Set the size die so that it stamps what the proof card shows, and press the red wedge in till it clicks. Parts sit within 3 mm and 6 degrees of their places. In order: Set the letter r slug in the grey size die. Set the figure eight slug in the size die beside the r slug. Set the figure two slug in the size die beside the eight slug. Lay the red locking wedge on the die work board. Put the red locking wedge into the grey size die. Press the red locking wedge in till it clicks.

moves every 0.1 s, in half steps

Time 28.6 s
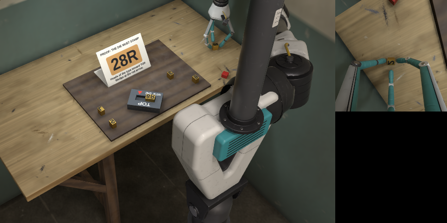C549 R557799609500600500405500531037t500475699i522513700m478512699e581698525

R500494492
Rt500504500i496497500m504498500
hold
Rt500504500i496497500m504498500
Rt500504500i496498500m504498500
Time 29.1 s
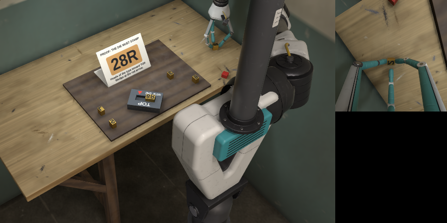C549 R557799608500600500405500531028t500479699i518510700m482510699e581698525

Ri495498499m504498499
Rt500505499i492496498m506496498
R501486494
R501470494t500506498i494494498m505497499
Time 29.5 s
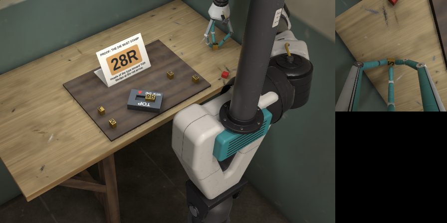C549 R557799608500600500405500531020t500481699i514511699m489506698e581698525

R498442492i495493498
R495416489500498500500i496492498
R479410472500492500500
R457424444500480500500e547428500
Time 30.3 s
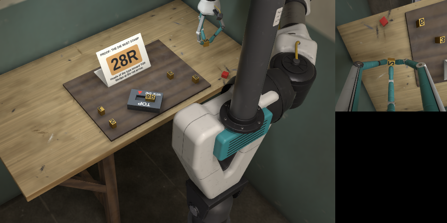C549 R545783594500600501401500512018t500482699i514510700m491505697e594679524

R405496390498456500500
R405496390498456500500
R405496390500456500500i496491498
R405496390500456500500
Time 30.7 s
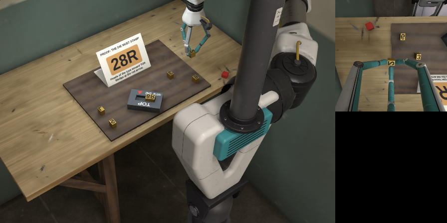C549 R528783575500600501401500484018t500482699i515509700m491505697e594676524

R405496390500456500500
R405496390498456500500e463488506
R405496390498456500500e454486506
R405496390498456500500
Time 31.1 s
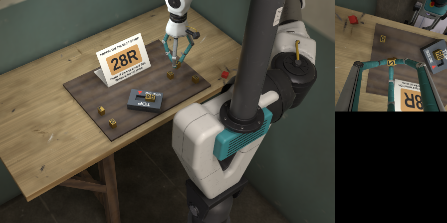C549 R513783558500600501408500461018t500482699i516509700m491505697e588673525

R405496390500458500500
R406496392500458500500
R406496392498456500500
R405498390498456500500
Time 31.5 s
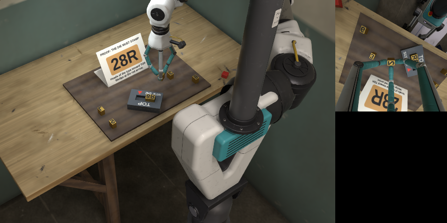C549 R498783541500600500420500440018t500482699i516509700m491505697e578672526

R411498397498458500500
R419498406500462500500
R435502422500470500500e440502497
R452510441500478500500e454504498
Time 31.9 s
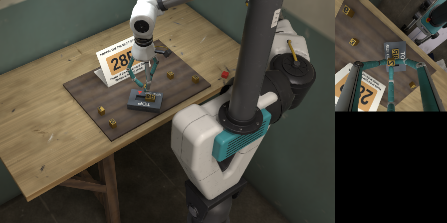C549 R485784527500600500434500425018t500482699i516509700m491505697e566672526

R471512463500486502500e469504497
R485508481e483506498
Re498508500
hold
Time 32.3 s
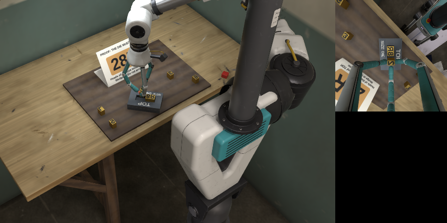C549 R483785524500600500437500422018t500482699i516509700m491505697e562672526

hold
Rt500505499i494492497
R500500498500500500500
R502510500
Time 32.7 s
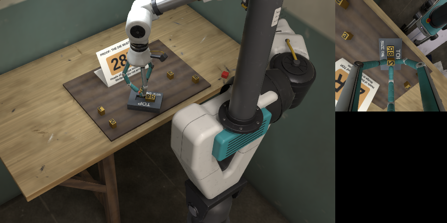C549 R483785524500600500437500422018t500481699i515509700m491505697e562672526

R504520501498502502500
R504526501
R504528499
R502526498i495493497m499500500
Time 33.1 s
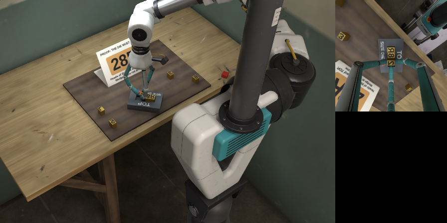C549 R483790525498600499436498423018t500481699i515509700m491505697e563675526

R501522496t500505499
R501516496
R503512497i494493498
R503508497m501500500
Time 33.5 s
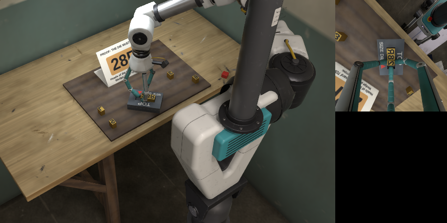C549 R483793524498600499436498423019t500481699i516509700m490505697e562677526

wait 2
R502500498t500504499i496494498
Rt500501500i499498500
R502498498t500499500i501500500m499500500
R502494498t500498500i501501500m498501500
R502478498t500498500i502501500m497501500
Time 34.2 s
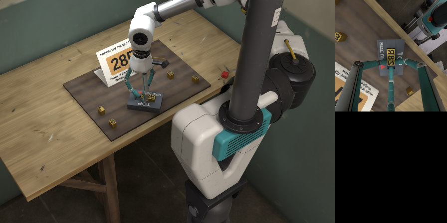C549 R484793524498600499436499423021t500480700i516510700m490505697e563677526

R504460499t500498500i503501500m497502500
R522444507500504500500t500495500i505502500m493504501
R550440519500510500500m492505502e562466500
R584454536500518500500m492505502e590468500
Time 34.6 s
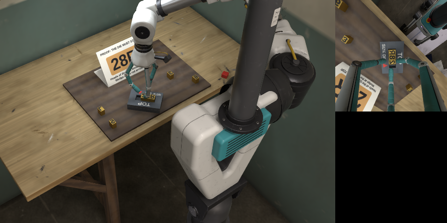C549 R487786526498600500435499424033t500475700i521512700m483509698e567673526

R611474547500524500500
R625490554500528498500
R632498556500530498500m499501500
R632500558500530498500e627526481
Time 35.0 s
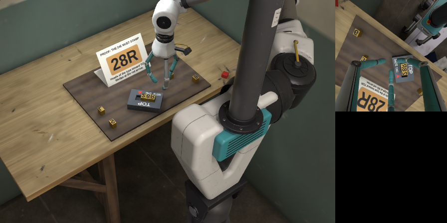C549 R505783534498600500425499434037t500474700i522513700m479512699e585670526

R634498558502530498500
R634498558502530498500
R632496558502530498500
R623496554500528498500
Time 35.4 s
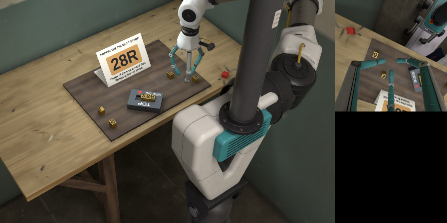C549 R524783543499600500416499445038t500474700i522513700m479513699e605674521

R609498547500524498500
R586498536500520498500
R563498525500514498500
R536496514
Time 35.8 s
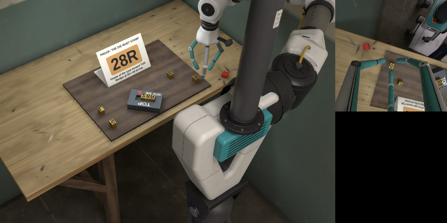C549 R542783551499600500409499458038t500474700i522513700m479513699e617676516

R518496506502504498500
hold
hold
R499498496
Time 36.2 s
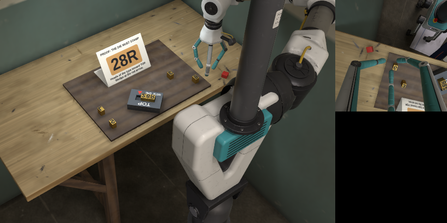C549 R544783552500600500409500459038t500474700i522513700m479513699e618676516

hold
R502498498500492500500
R506498501500480500500
R515498505500460500500
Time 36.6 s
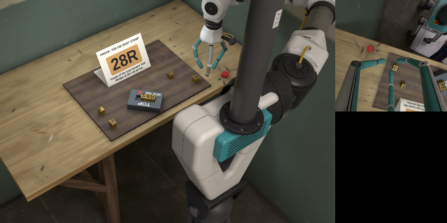C549 R545783552500600500411500454038t500474700i522513700m479513699e618676515

R525498509500440500500
R532496513500420500500
R537496516500406500500
R539496518500398500500
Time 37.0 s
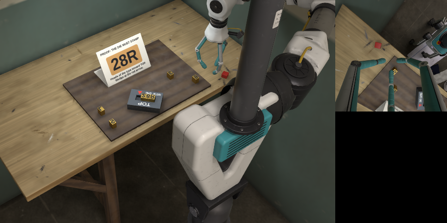C549 R550783555500600500438500421038t500474700i522513700m479513699e621677514

R541498517500392500500
R541498519500392500500
R541498519500390500500
R541498517500392500500
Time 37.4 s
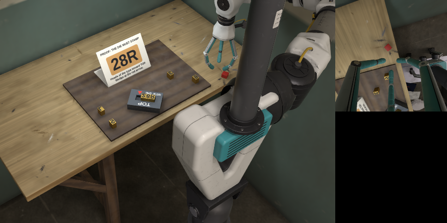C549 R556784558500600499493499400038t500474700i522513700m479513699e625679512

R539498518500392500500e518504488
R537510516500402500500e514500491
R529532512502420500500
R520550508502444500500
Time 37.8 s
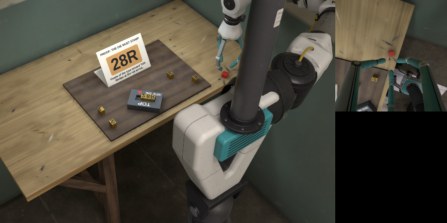C549 R562785561500600499540499408038t500474700i522513700m479513699e627679510

R511556502
R504544499500486500500
hold
hold
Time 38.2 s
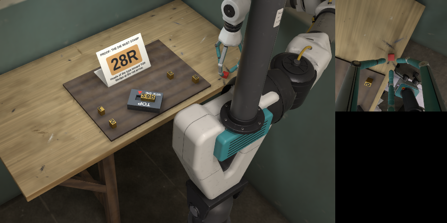C549 R563793562500600499552499414038t500474700i522513700m479513699e626681511

hold
hold
R499516496
R499532496
R499542496
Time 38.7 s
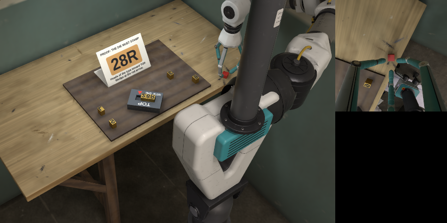C549 R563795562500600499552500414038t500474700i522513700m479513699e625682512

R499540496502500500500
R499528496
hold
hold
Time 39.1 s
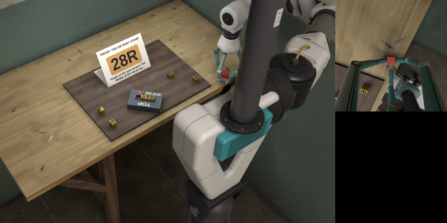C549 R563801562500600500552500414038t500474700i522513700m479513699e623684513

hold
hold
Rt500503500i497498500m502498500
Rt500505500i495497500m504497500
Rt500505500i495497500
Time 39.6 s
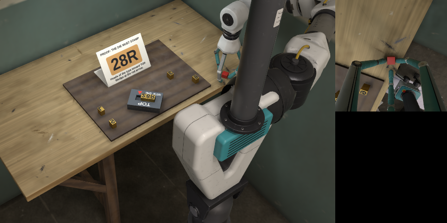C549 R563802562500600500552500414032t500477700i519511700m480511699e623684513

Rt500505500i496497500m504498500
Rt500503499i496498499m503498499
Rt500505498i492495497m507496498
R499494496
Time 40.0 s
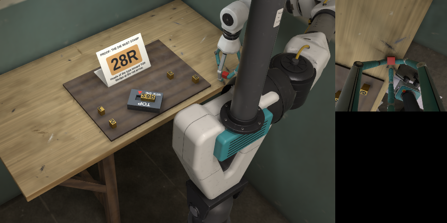C549 R563802562500600500552500414023t500481699i515510699m486508698e623684513

R499478496t500505499
R499456496t500505499i495494498
R493426495498502502500i496493498
R482406492493508506500m501500500
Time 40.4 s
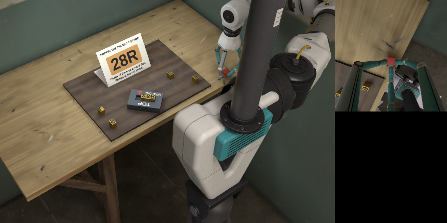C549 R563797561500600500552500414019t500482699i514510699m489506698e625682512

R451416482479524515500
R420440471465540524500
R393470461455552535500e466514522
R380486458452558542500e474524514
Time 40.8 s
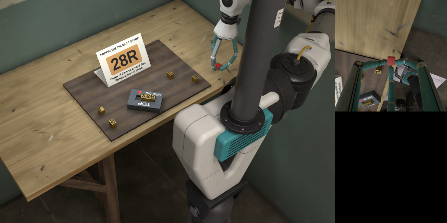C549 R554786558491599489540494409019t500482699i514510699m490506697e624682512

R376496452455562547500e487532507
R378500450459562552500
R377504446464562557500
R381506447467562561500i496492498
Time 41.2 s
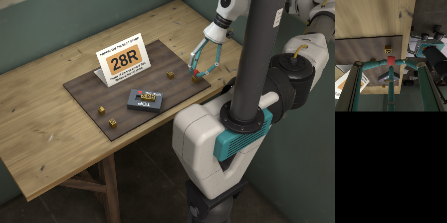C549 R530785549456585473510474404019t500482699i514510699m490506697e623687513

R399520451471556562500
R422534462477546561500
R454550478483532551500
R481552490488518540500
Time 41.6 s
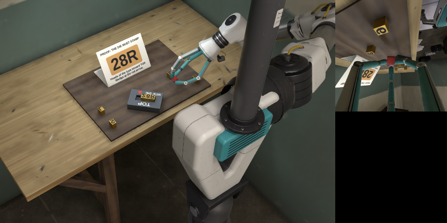C549 R513788542425562477495460408019t500481699i515509699m490506697e627696509

R497538495
R501520496499504513500
hold
hold
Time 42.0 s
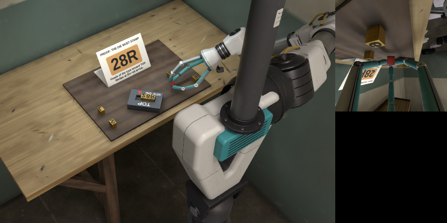C549 R512793542418553478496457410019t500481699i515509699m490506697e627702508

R500498498
R500498498
R500502498
R499508496
R502514498
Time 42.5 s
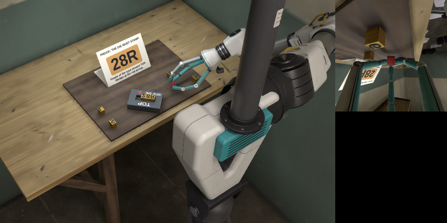C549 R512793542418553479496458410019t500481699i515509699m490506697e627702508

R502516498
R506514499
R508508498
R513504501
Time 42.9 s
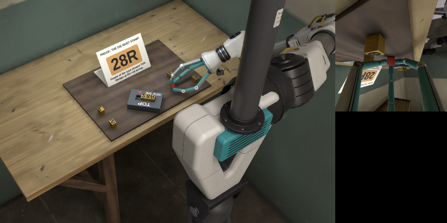C549 R513796542418553478496457410019t500482699i515509699m490506697e626704508

R515502501
R513502501
hold
hold
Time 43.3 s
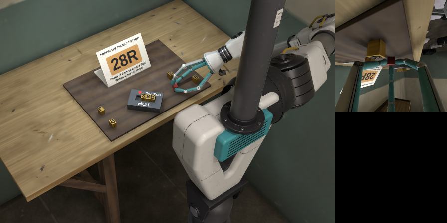C549 R515796543418553479496458410019t500482699i515509699m490506697e627704507

hold
Rt500504499i497494499
Rt500501500i499498500
R502496498t500499500i501500500
R499494496502500500500t500498500i501500500m499501500
R497492495504500491500t500498500i502500500m498501500
R492492494507500478500t500498500i502501500m497502500
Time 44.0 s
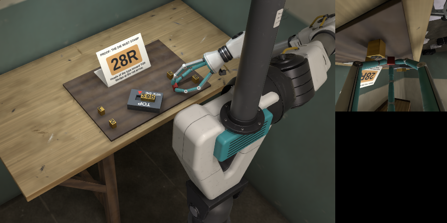C549 R515796543419554479496458409022t500479699i516510700m489507697e627703507

R488490494510500461500t500495500i505503500m493504501
R484490493514500445500t500495500m491505501e467434536
R480488492516500435500t500497500e449418546
R478488493519500428500i501500500m495502501e425418556
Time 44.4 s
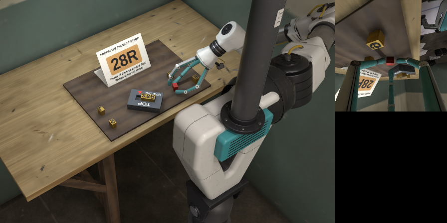C549 R513797542435574483487466407036t500474699i521513700m481512698e623694511

R480490494520500424500e403428559
R481492496521500419500e380438560
R482494500521500421500e369450554
R482494500520502426500
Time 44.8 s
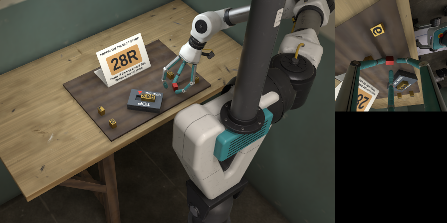C549 R513797541469595491477484404038t500474699i522513700m478512699e607684521

R485494499519502440500m500501500
R489496496514502454500e399484525
R493496495508500472500
hold
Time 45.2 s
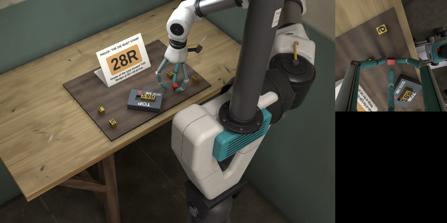C549 R512797542497600500473499404038t500474699i522513700m479513699e590679525

R499496496501500494500
hold
hold
hold
